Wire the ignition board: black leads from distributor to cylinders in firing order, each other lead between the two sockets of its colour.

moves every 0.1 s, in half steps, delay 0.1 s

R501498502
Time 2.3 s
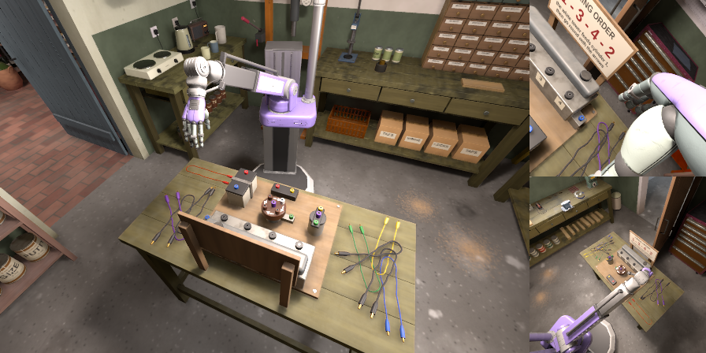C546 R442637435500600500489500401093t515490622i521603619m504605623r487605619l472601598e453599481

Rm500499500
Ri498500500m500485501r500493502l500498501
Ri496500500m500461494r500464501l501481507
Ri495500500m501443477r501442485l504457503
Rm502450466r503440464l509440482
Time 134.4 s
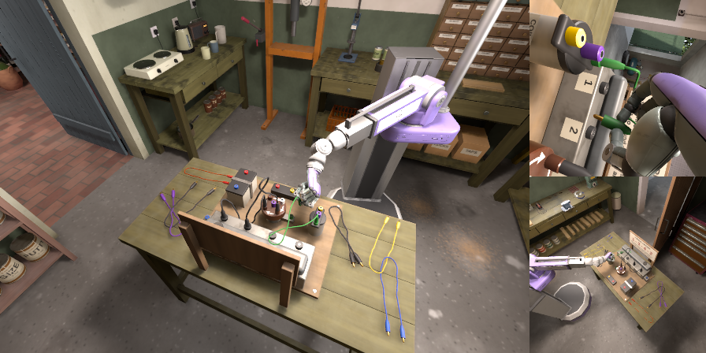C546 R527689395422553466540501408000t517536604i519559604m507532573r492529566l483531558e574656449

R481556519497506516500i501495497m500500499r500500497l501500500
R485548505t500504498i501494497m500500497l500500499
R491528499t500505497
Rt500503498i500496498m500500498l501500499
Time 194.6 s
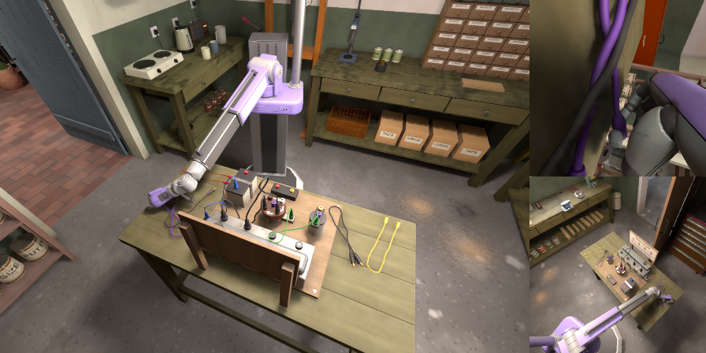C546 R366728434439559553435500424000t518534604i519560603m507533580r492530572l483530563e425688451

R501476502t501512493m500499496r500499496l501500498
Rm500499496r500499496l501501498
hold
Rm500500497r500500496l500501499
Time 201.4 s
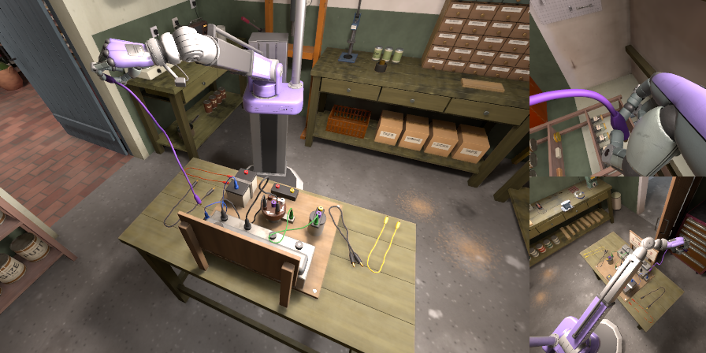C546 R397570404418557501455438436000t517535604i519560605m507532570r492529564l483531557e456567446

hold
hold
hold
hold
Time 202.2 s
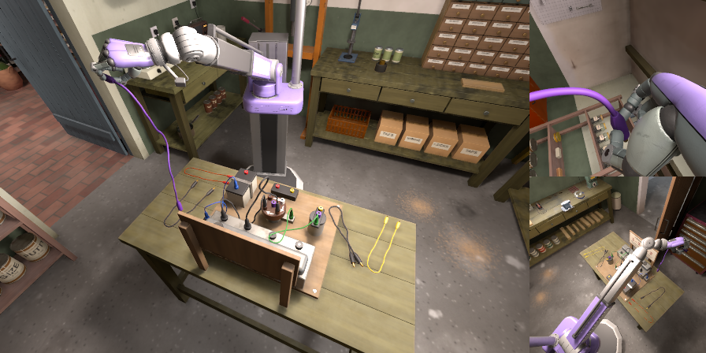C546 R397570404418557501455438436000t517535604i519560605m507532570r492529564l483531557e456567446

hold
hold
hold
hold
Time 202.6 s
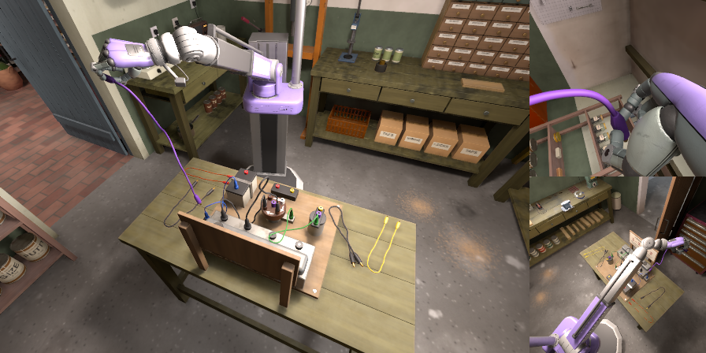C546 R397570404418557501455438436000t517535604i519560605m507532570r492529564l483531557e456567446

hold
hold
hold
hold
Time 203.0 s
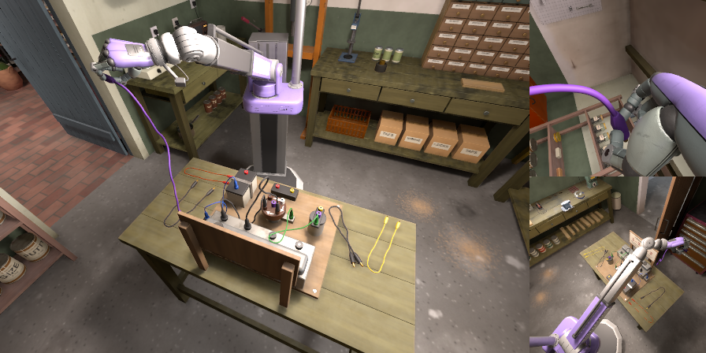C546 R397570404418557501455438436000t517535604i519560605m507532570r492529564l483531557e456567446

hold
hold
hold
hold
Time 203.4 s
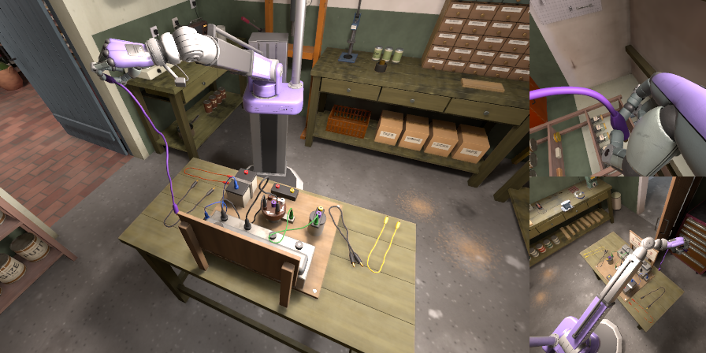C546 R397570404418557501455438436000t517535604i519560605m507532570r492529564l483531557e456567446

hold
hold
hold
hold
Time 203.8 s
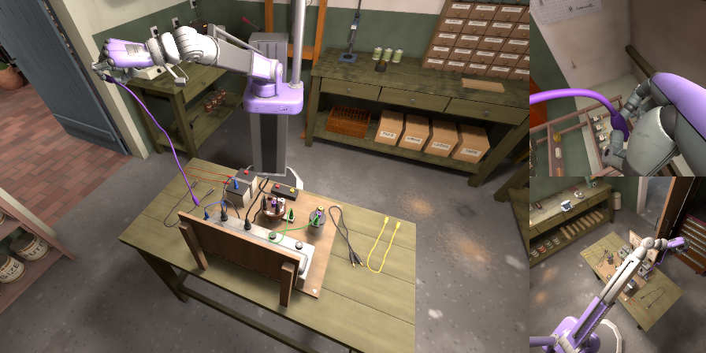C546 R397570404418557501455438436000t517535604i519560605m507532570r492529564l483531557e456567446

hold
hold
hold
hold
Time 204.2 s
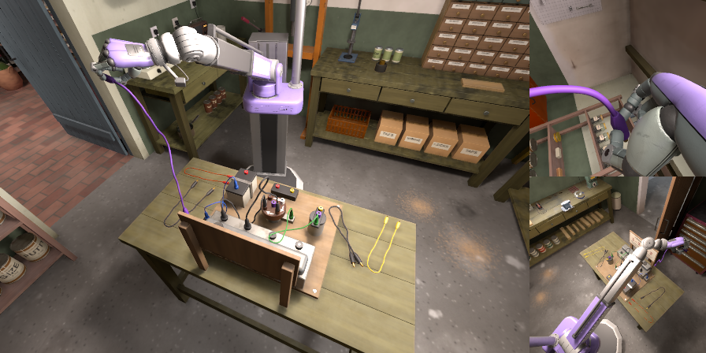C546 R397570404418557501455438436000t517535604i519560605m507532570r492529564l483531557e456567446

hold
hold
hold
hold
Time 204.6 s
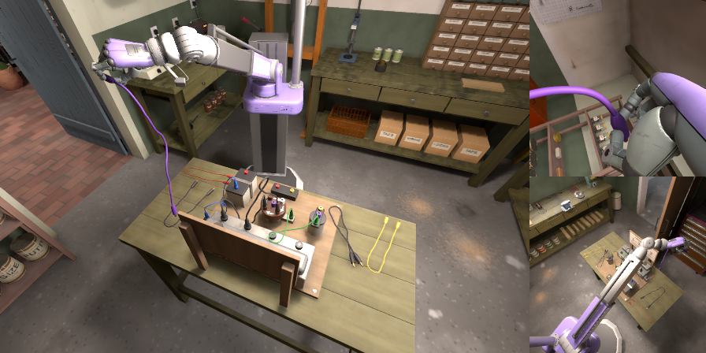C546 R397570404418557501455438436000t517535604i519560605m507532570r492529564l483531557e456567446

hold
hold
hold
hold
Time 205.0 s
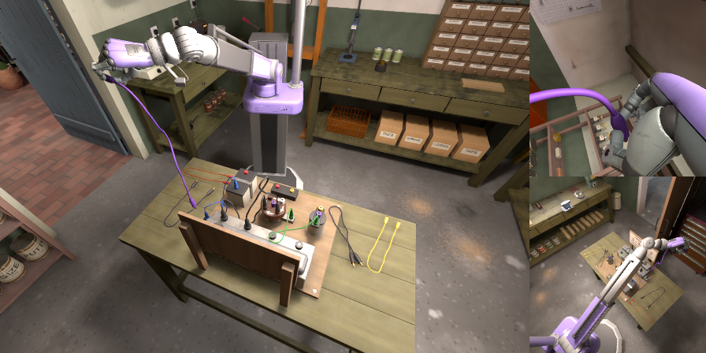C546 R397570404418557501455438436000t517535604i519560605m507532570r492529564l483531557e456567446

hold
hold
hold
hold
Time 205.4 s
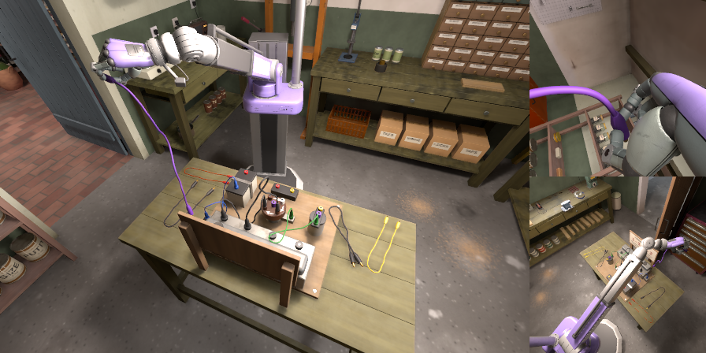C546 R397570404418557501455438436000t517535604i519560605m507532570r492529564l483531557e456567446

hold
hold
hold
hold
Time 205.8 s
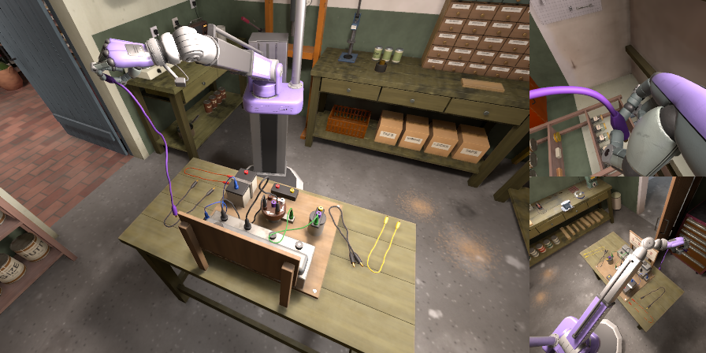C546 R397570404418557501455438436000t517535604i519560605m507532570r492529564l483531557e456567446

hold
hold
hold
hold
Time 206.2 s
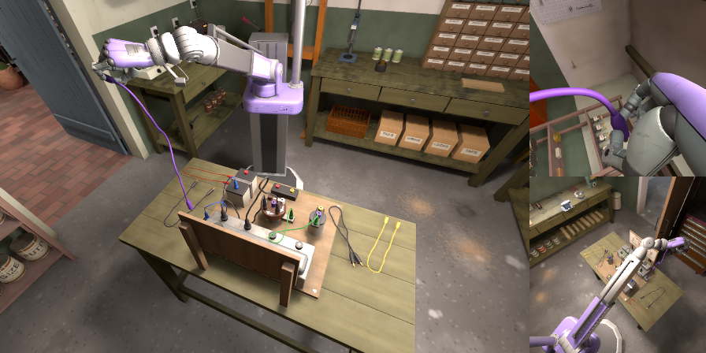C546 R397570404418557501455438436000t517535604i519560605m507532570r492529564l483531557e456567446

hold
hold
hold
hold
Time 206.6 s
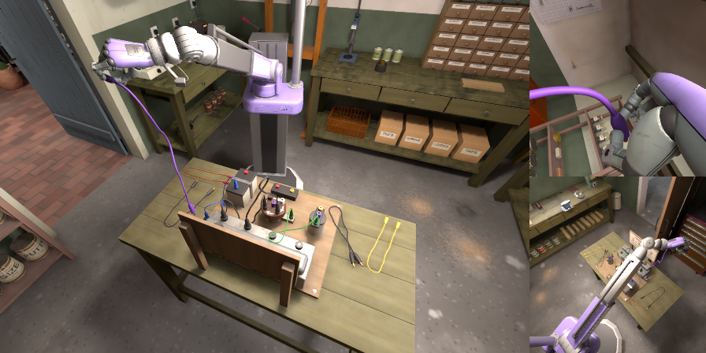C546 R397570404418557501455438436000t517535604i519560605m507532570r492529564l483531557e456567446

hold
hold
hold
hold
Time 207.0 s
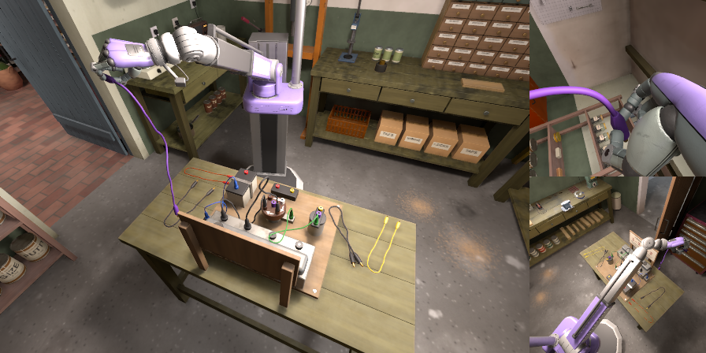C546 R397570404418557501455438436000t517535604i519560605m507532570r492529564l483531557e456567446

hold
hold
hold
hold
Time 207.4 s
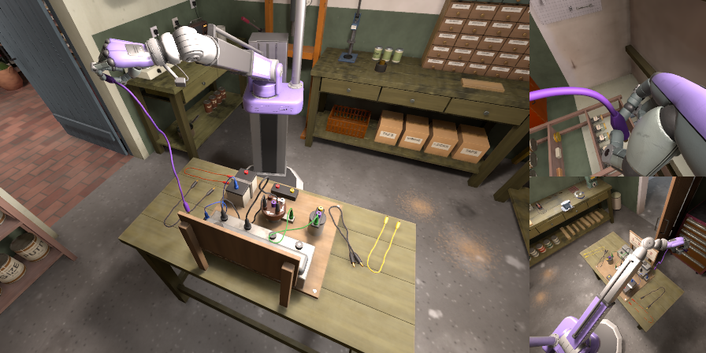C546 R397570404418557501455438436000t517535604i519560605m507532570r492529564l483531557e456567446

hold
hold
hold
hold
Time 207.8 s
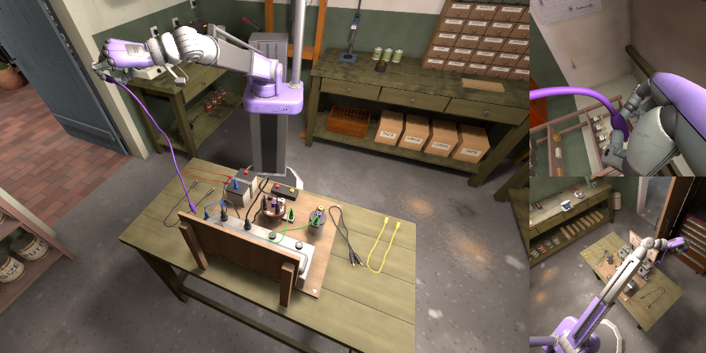C546 R397570404418557501455438436000t517535604i519560605m507532570r492529564l483531557e456567446

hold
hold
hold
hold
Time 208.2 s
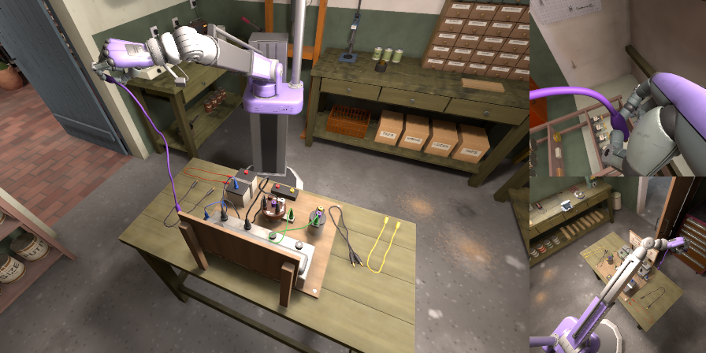C546 R397570404418557501455438436000t517535604i519560605m507532570r492529564l483531557e456567446

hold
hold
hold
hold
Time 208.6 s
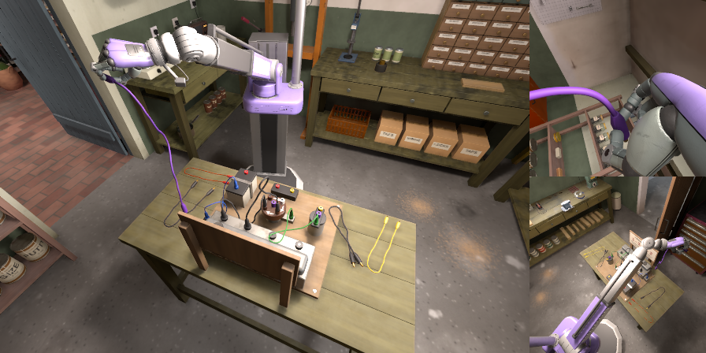C546 R397570404418557501455438436000t517535604i519560605m507532570r492529564l483531557e456567446

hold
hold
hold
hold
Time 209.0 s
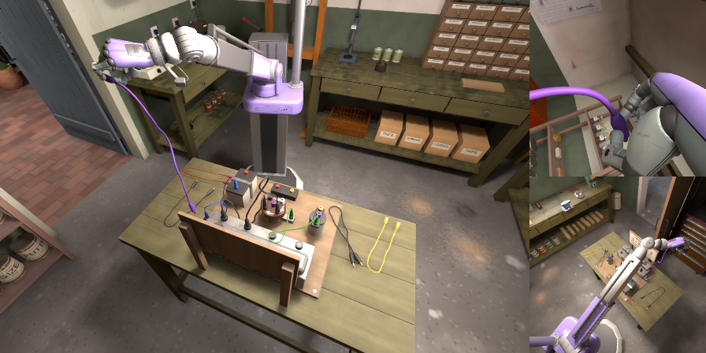C546 R397570404418557501455438436000t517535604i519560605m507532570r492529564l483531557e456567446

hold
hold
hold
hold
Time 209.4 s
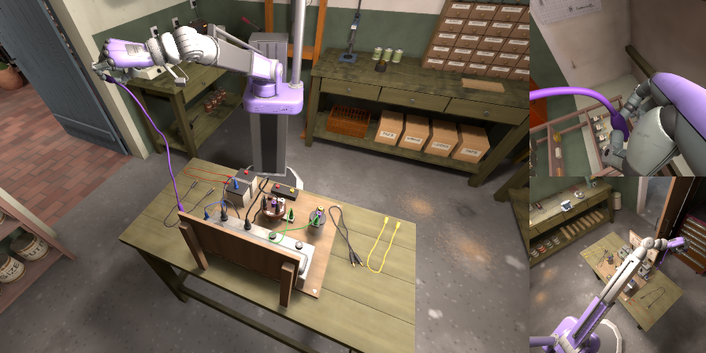C546 R397570404418557501455438436000t517535604i519560605m507532570r492529564l483531557e456567446

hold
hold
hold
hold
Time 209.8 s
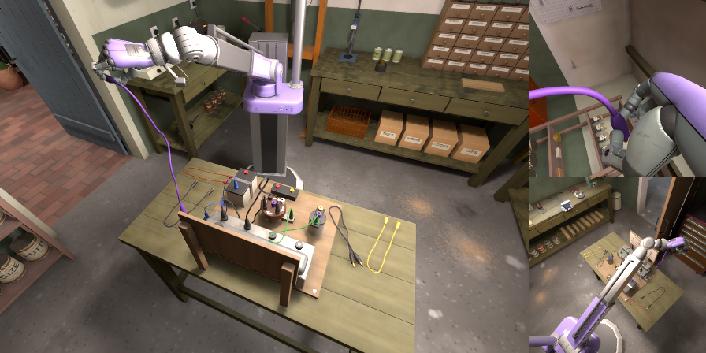C546 R397570404418557501455438436000t517535604i519560605m507532570r492529564l483531557e456567446

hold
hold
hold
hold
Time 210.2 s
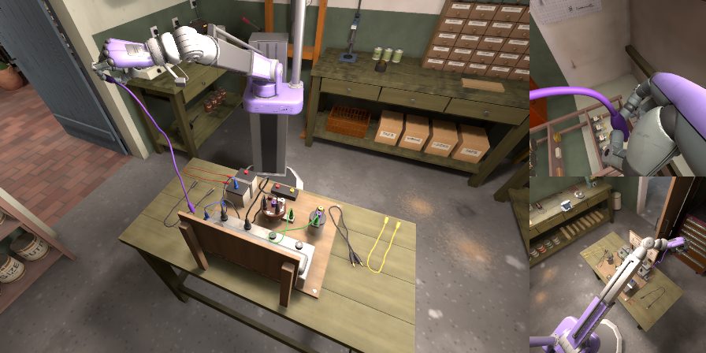C546 R397570404418557501455438436000t517535604i519560605m507532570r492529564l483531557e456567446

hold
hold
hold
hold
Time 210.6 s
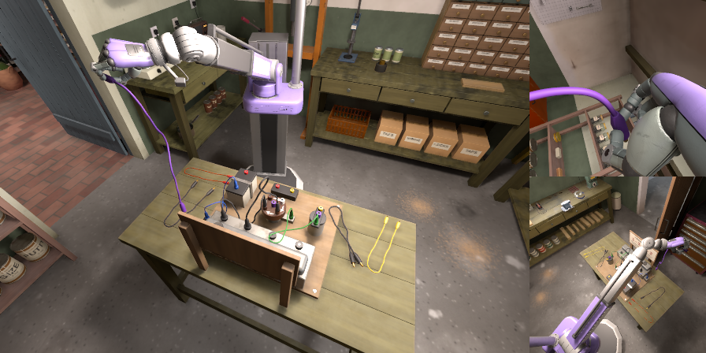C546 R397570404418557501455438436000t517535604i519560605m507532570r492529564l483531557e456567446

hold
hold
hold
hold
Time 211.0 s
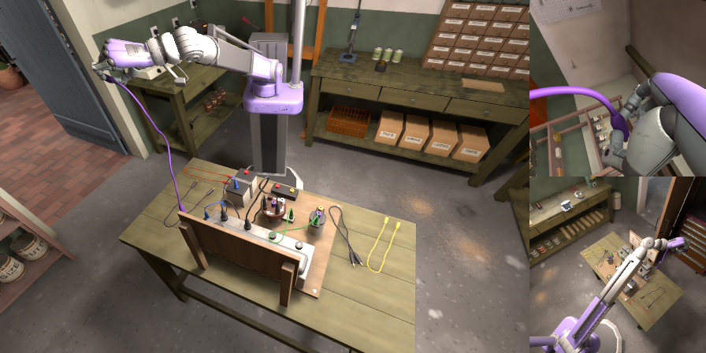C546 R397570404418557501455438436000t517535604i519560605m507532570r492529564l483531557e456567446

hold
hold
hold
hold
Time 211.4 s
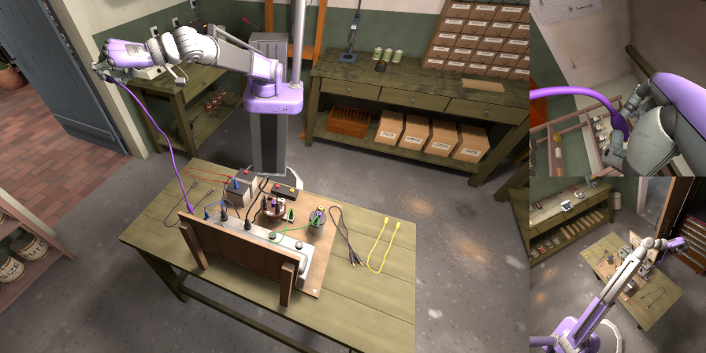C546 R397570404418557501455438436000t517535604i519560605m507532570r492529564l483531557e456567446

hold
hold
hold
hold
